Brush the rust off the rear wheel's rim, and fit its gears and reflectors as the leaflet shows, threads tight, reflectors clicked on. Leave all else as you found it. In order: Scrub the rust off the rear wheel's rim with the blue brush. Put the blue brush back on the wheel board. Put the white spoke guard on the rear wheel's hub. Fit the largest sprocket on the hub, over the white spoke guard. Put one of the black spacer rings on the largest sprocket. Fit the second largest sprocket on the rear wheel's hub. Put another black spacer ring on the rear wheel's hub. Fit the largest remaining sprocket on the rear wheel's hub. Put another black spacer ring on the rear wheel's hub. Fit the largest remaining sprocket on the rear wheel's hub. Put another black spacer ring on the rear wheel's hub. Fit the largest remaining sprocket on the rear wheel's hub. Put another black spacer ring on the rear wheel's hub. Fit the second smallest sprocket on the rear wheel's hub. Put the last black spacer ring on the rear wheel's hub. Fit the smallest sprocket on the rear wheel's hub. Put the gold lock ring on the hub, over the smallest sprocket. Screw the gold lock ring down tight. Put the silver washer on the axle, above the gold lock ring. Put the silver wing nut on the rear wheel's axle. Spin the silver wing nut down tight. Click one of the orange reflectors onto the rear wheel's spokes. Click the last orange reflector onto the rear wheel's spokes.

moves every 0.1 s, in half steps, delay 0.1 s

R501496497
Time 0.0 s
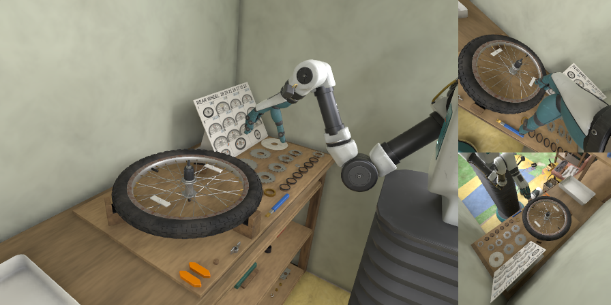C527 R532598480500600500413500550096t515488623i521606624m504606625r487607622l472604602e599613455

R501490497
R501476497e500480500
R500460496e503462497
R500446496e503448497
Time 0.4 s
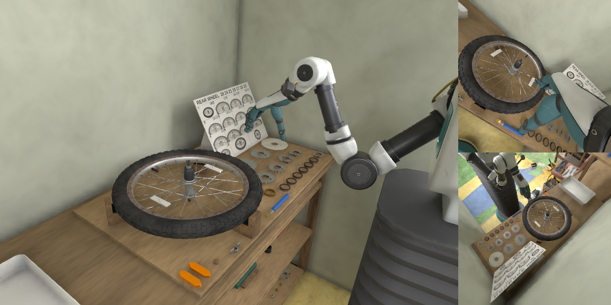C527 R532593480500600500413500550096t515488623i521606624m504606625r487607622l472604602e598609455

R502448495502500499500e502450499
R501452497e502454499
R501458497e504458499
R501468497e507464497
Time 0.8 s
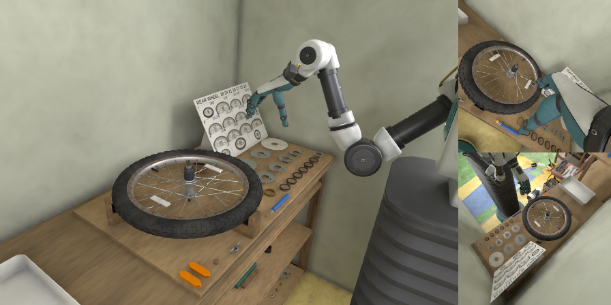C527 R532583480500600501413500550096t515488623i521606624m504606625r487607622l472604602e598599455

R500482496e509478497
R500494496
hold
hold
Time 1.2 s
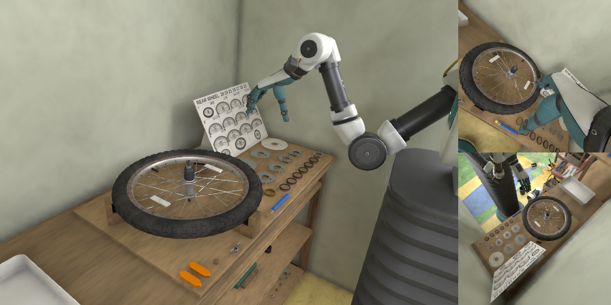C527 R533582480500600500413500550096t515488623i521606624m504606625r487607622l472604602e600596454

hold
hold
R501496497
R503502503502502499500
R504508511504504499500
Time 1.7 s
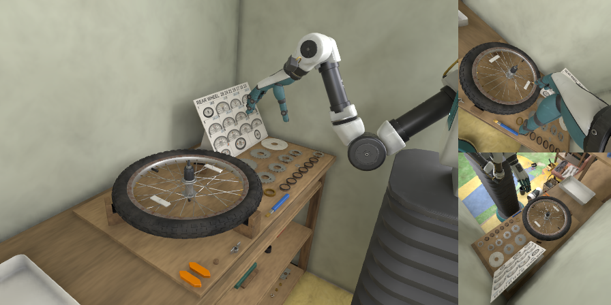C527 R532581480500600501413500550096t515488623i521606624m504606625r487607622l472604602e600596454

R508516521507506497500
R512522527512508498500
R518528536516510496500
R522532543517510494500
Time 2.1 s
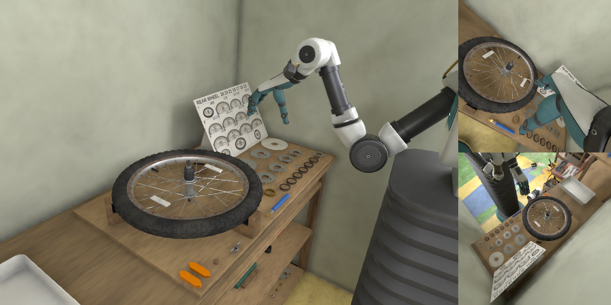C527 R534586486502600507416498554096t515488623i521606624m504606625r487607622l472604602e603600454

R528538552521512492500
R535542560526514490500
R545544564529514487500
R554544570532514484500
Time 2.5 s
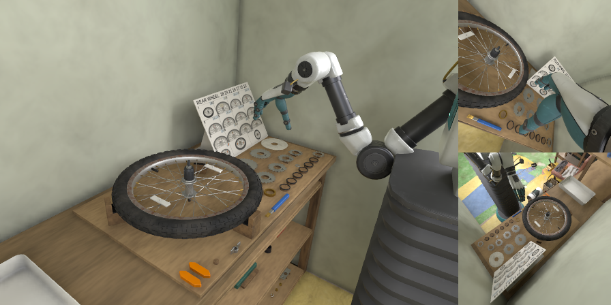C527 R541595498510597522421494561096t515488623i521606624m504606625r487607622l472604602e611605455

R563544573538514482500
R572542573541512478500
R582540572543510473500
R587532568546508470500
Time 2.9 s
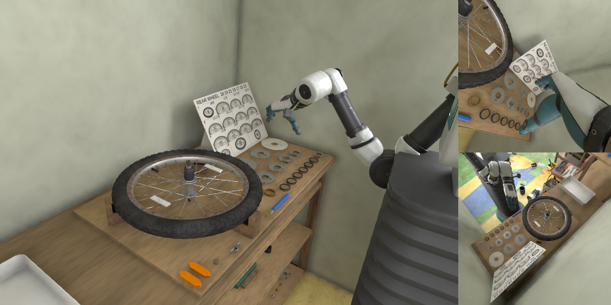C527 R556604515526585545426488566096t515488623i521606624m504606625r487607622l472604602e624612455

R592526564549504465500
R593518559552500457500
R590508554554496450500
R583494546558490444500
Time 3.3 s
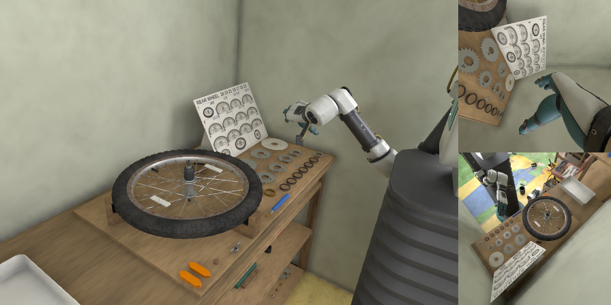C527 R576609530547554570423486562096t515488623i521606624m504606625r487607622l472604602e642618452

R567478537561486439500
R544460526562482437500
R521444516563480434500
R500432504565480433500
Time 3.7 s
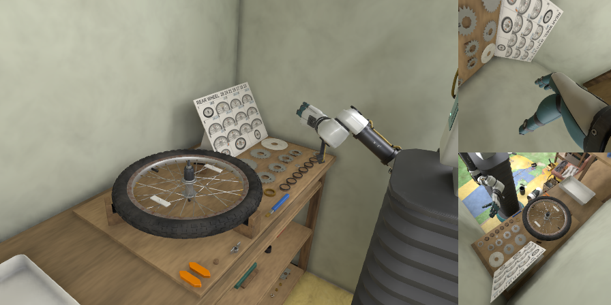C527 R589601539549496587413498549096t515488623i521606624m504606625r487607622l472604602e658619450

R483424494568482430500
R468422482570482429500
R456426467572484429500
R449432455573486428500
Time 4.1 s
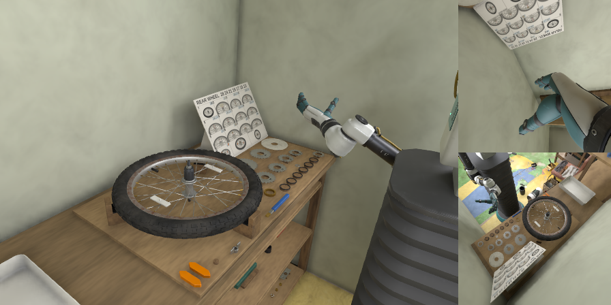C527 R583583536519436574412521542096t515488623i521606624m504606625r487607622l472604602e664619450

R444446446575488427500
R441462439577490426500
R439482433579492426500e514496508
R441502432577492426500
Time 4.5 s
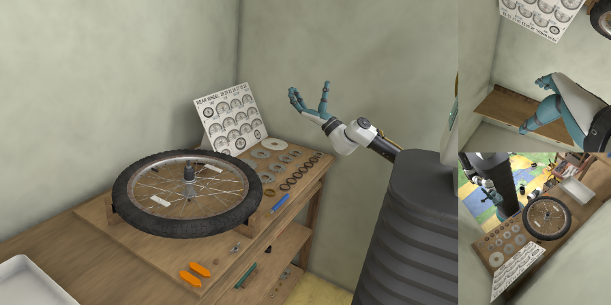C527 R570572523471409528425540553096t515488623i521606624m504606625r487607622l472604602e668618452

R446524435575494427500
R455542442575494427500
R465558451575494427500
R476570460572494429500
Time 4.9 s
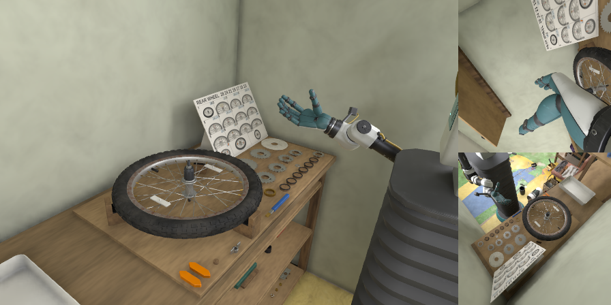C527 R558580508427435480445540573096t515488623i521606624m504606625r487607622l472604602e671618453

R487580471570494429500
R500584483564494431500
R514588493562494430500
R527588503558494432500
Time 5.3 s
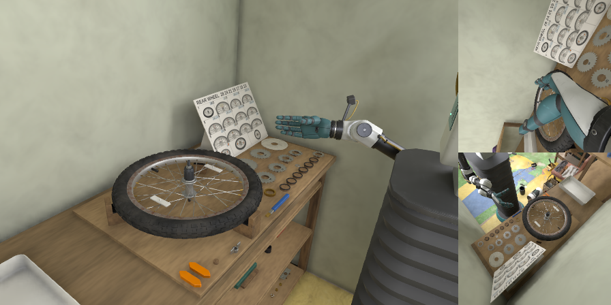C527 R556600502409495458458525587096t515488623i521606624m504606625r487607622l472604602e674617455

R536584512554494433500
R547576519549494437500
R556566524545494438500
R561558526542494440500
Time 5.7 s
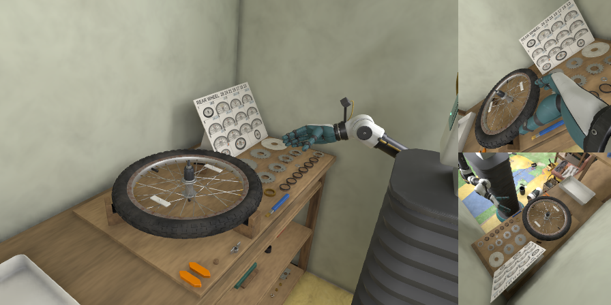C527 R565620506423552464462508592096t515488623i521606624m504606625r487607622l472604602e676616457

R562548528535496444500
R565540527532498448500
R565532527529498451500
R565524525523500453500
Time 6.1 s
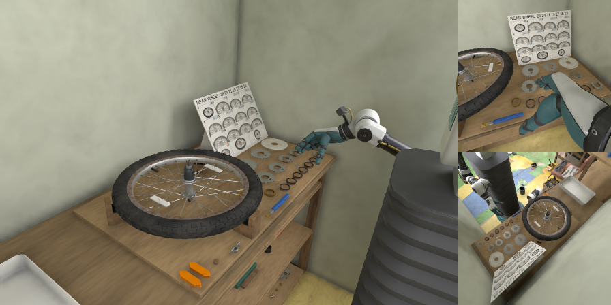C527 R581631513452585480461500592096t515488623i521606624m504606625r487607622l472604602e678615458

R560514523521500458500
R554508518518500463500
R551506515513500467500
R545502513510502471500
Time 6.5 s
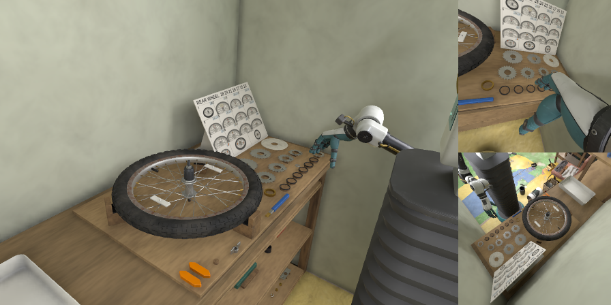C527 R595635518479598493461498592096t515488623i521606624m504606625r487607622l472604602e680615459

R538500511510502475500
R529498509508502480500
R521498505507500485500
R514496503505500490500
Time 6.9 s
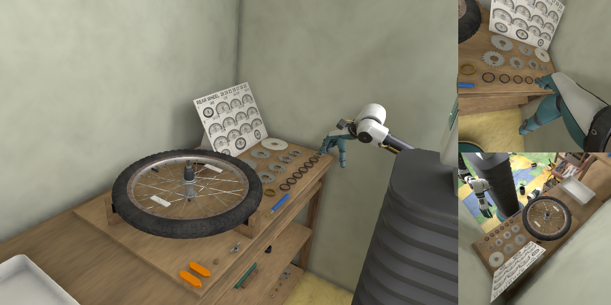C527 R604636521496600499462499593096t515488623i521606624m504606625r487607622l472604602e680615459

R508498499502500493500
hold
hold
hold
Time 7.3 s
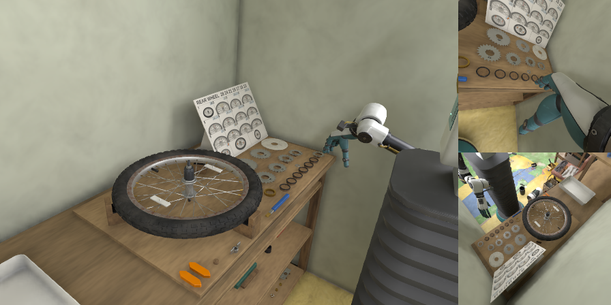C527 R606636521500600501462499592096t515488623i521606624m504606625r487607622l472604602e680615459

hold
hold
R495496498
hold
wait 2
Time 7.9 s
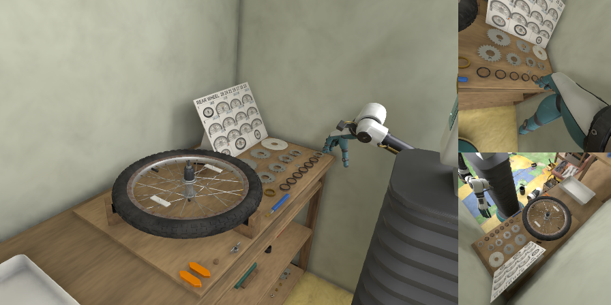C527 R605636521500600501462499592096t515488623i521606624m504606625r487607622l472604602e679615459

hold
Ri501500500r500489501l500498501
Ri502500500m501500500r500458494l502476507
Ri502500500m502500500r502436467l506446496
Rm502500500r503449447l507439468
Rr502476456l504462454
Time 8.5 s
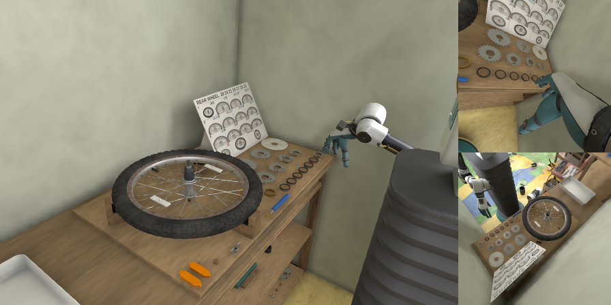C527 R605636521500600501462499592096t515488623i523605624m505606625r488551603l476563606e679615459

Rl502488463
Rl500500483
Rr500501495l501500494
Rr500500498 B500500504
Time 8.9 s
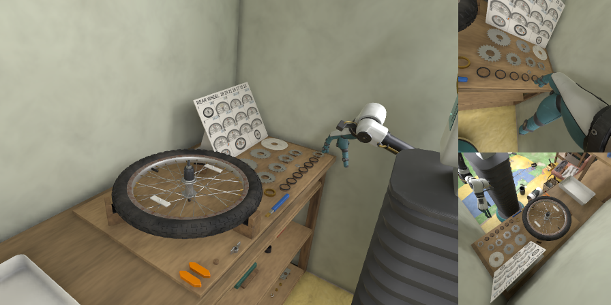C527 R605636521500600501462499592096t515488623i523606624m506606625r490539570l478539561e679615459

Rr500500498 B500500514
Rr500500499 B500500528
B500500542
B500500554
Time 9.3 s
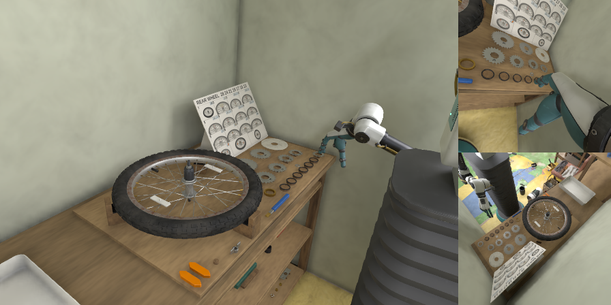C527 R599636519500600501457499590096t515488623i523606624m506606625r490540567l479539559e675615462

B500500562
B500500570
B500500574
B500500575
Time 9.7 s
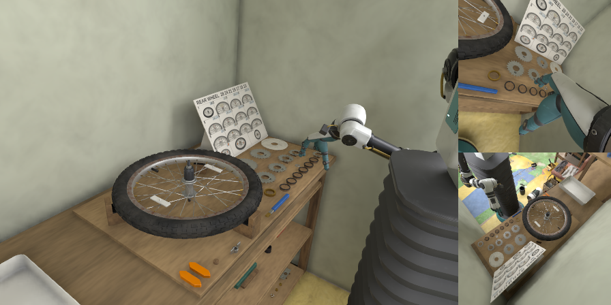C527 R578636510500600501440499580096t515488623i523606624m506606625r490540567l479539559e663615469

B500500573
B500500567
B500500561
B500500551
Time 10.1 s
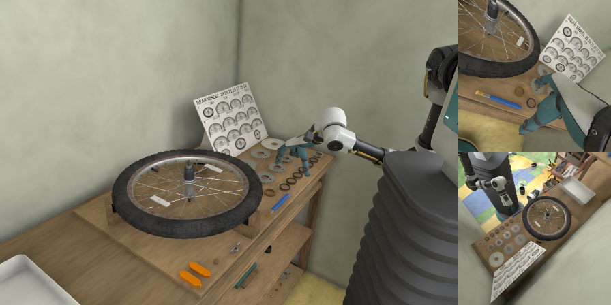C527 R557636495500600501425499566096t515488623i523606624m506606625r490540567l479539559e650615473

B500500537
B500500523
B500500510
hold
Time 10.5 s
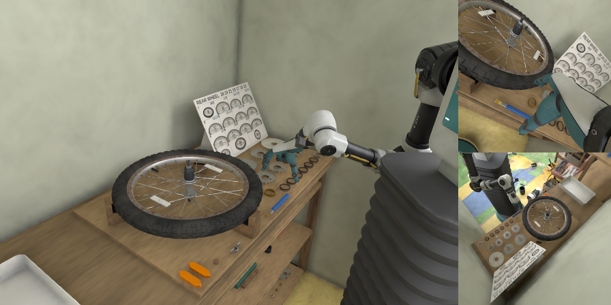C527 R549636487500600500418499558096t515488623i523606624m506606625r490540567l479539559e644615474

hold
Rt500505501i501492501m500494500 B500500500
Rt500512501i501485501m500488500
Rt500512501i500486501m500488500
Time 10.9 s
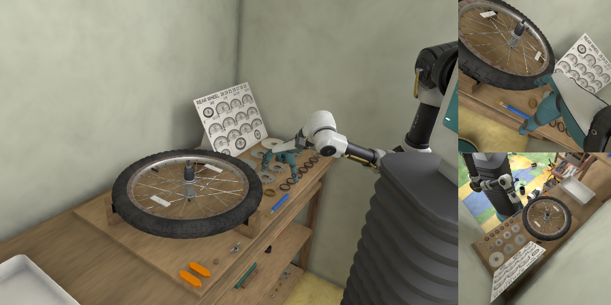C527 R549636487499600500418499558096t515491624i524600625m506603625r490540567l479539559e644615474

Rt500513500i500489500m500488500
Rt500512500i500489500m500488500
Rt500513500i500489500m500488500
Rt500513500i500489500m500488500
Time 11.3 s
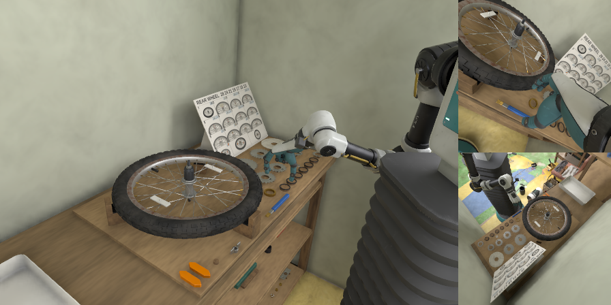C527 R549636487499600500418499558063t515507624i524584626m506587625r490540567l479539559e644615474

Rt500511500i500488500m500488500
R498496498500502500500t500510500i500488500m500488500
Rt500509500i500494500m500489500
Rt500507500i500496500m500495500
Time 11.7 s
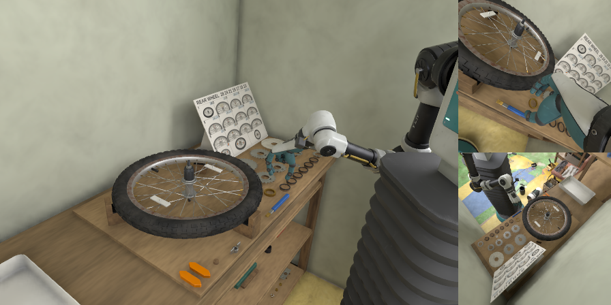C527 R549635487499600500419499558035t515521624i524569626m506572625r490540567l479539559e644615473

Rt500503500m500497500
Rt500499500i500498500r500500499
Rt500505499i500496499m500496499r500500498l500500499
Rt500501500i500499500m500499500r500500499l500501500 E498500
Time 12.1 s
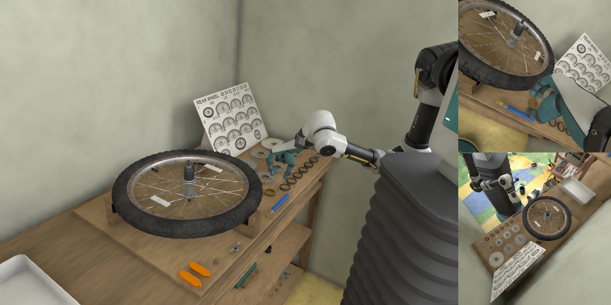C527 R549635487499600500419499559027t515525624i524566626m506567625r490540566l479539559e644615473

Rt500506499i500498499m500497499r500500499 E481498
Rt501509498i499496499m500496499r500500497l500501498 E452494
Rt501513497i499495499m500495498 E418490
Ri499496499r500500497 E395487
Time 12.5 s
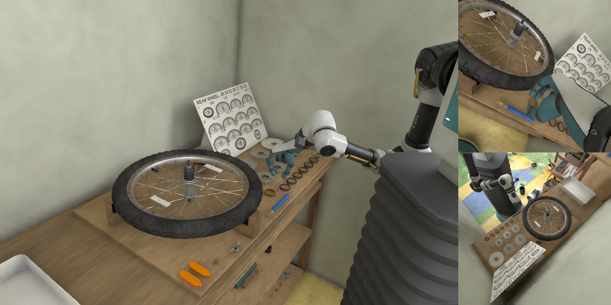C527 R549635487499600500419499559012t516535622i523562624m506562624r490540563l478540557e644615473

Rr500500497l501501498 E390486
Rl501501498 E406488
R500498498r500500497l501501498 E439492
Rr500501497l500500498
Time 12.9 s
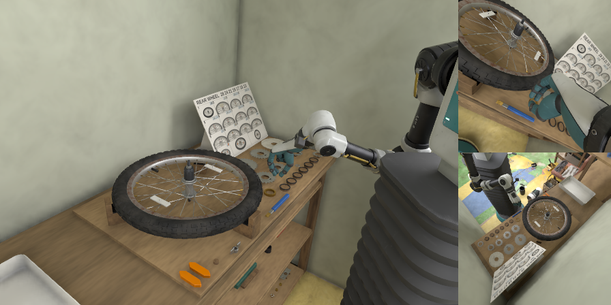C527 R549635487499600500419499559005t516540621i523560624m506561623r490540561l479541555e644615473

Rl500500498
Rr500501497l500500498
Rl500501498
Rr500501498l500501498
Rr500501499
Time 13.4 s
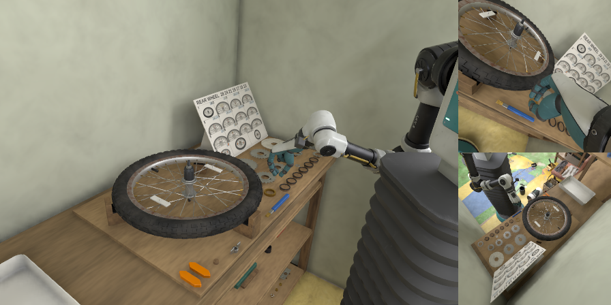C527 R549635487499600500419499559005t516540621i523560624m506561623r490541557l478542551e644615474

Rr500502499
Rt499486503i501507501m500506502r500499510l501497508
hold
R499500498
R499514498i500502501r500500502
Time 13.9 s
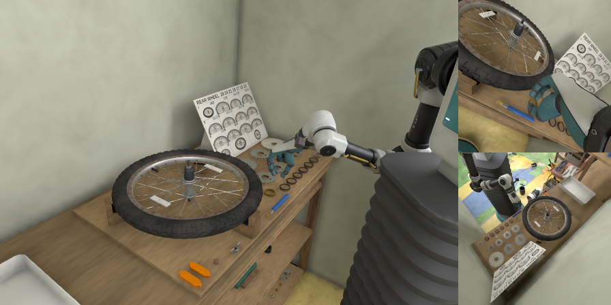C527 R549635487499600500419499558022t515529624i523566625m506566625r490540565l479539558e644615474

R499530498
R498552496
R498570496
R500578496
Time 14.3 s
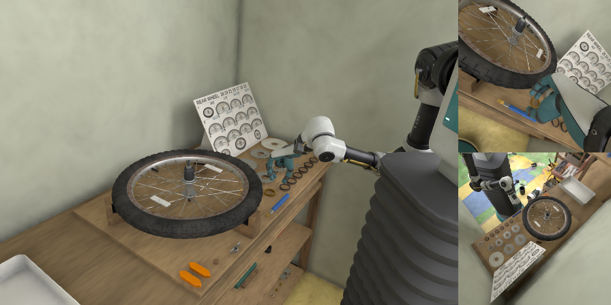C527 R548644487500600500419499558026t515526624i523567626m506567625r490540566l479539559e647615470

R501574497
R501558497
R499538498
R499520498
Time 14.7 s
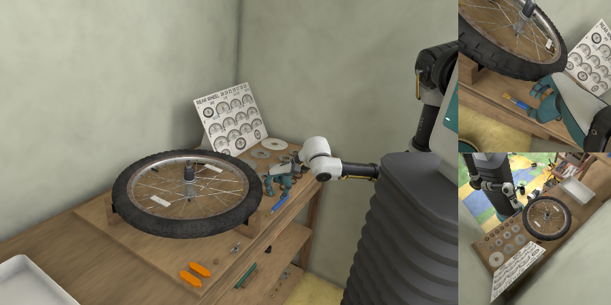C527 R549658487500600500419499558026t515526624i523567626m506567625r490540566l479539559e649616467

R499506498
hold
hold
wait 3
R499512498
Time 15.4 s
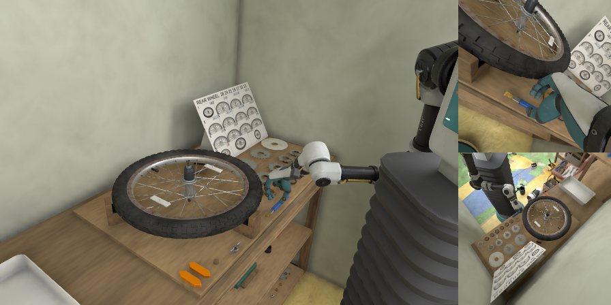C527 R549660487499600500419499558026t515526624i523567626m506567625r490540566l479539559e649616467

R502524499
R502528499
R502524499
R499522498
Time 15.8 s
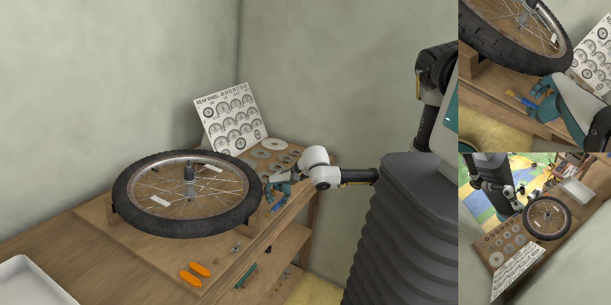C527 R549665487499600500419499558026t515526624i523567626m506567625r490540566l479539559e649616466

R499518498
R499510498
hold
hold
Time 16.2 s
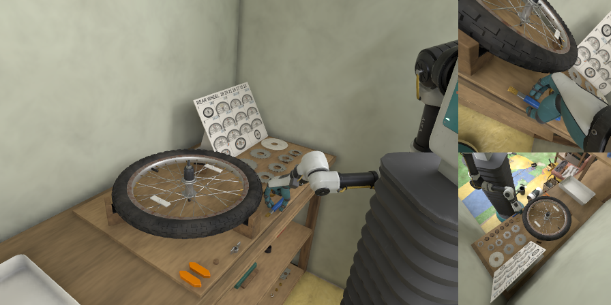C527 R549669487499600500419499558026t515526624i523567626m506567625r490540566l479539559e649616466

Rt500505500i500495500m500496500
hold
Ri500494500m500495500
Rt500504500i500494500m500495500
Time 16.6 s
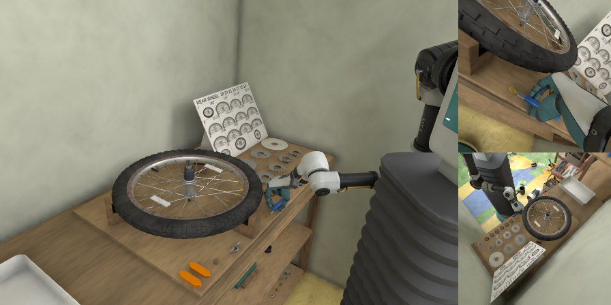C527 R549668487499600500419499558018t515530624i523562626m506563625r490540566l479539559e649616466

Rt500504500i500494500m500495500
Rt500504500i500495500m500495500
Rt500505500m500496500
Rt500507498i500497499m500498499
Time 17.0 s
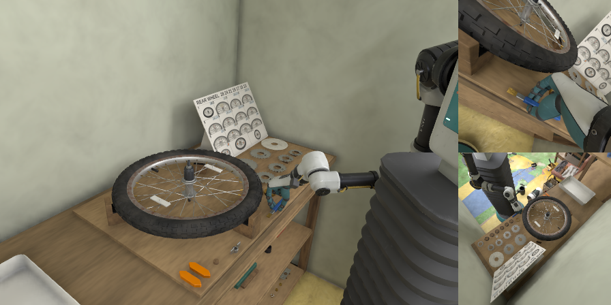C527 R549668487499600500419499558012t515531625i524557626m506558626r490540566l479539559e649616466

Rt501518494i499492497m500494497r500500498l500500498
Rt503527489i498487495m499490494r500500497
Ri497487494m499489494l501500497
Rt503527489i496485494m499487493r500500497
Rt503527489r500500497l501501497
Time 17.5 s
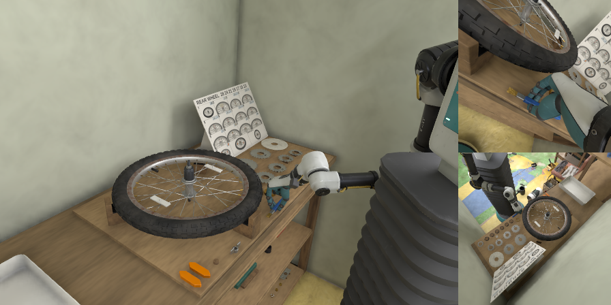C527 R549669487499600500419499558008t515534624i524557625m505558625r491540563l479539557e649616466

Rm500487494
R499496498r500500497l500500498
R499490498l500500498
R499482498t503526490m499488494r499501497l500500498
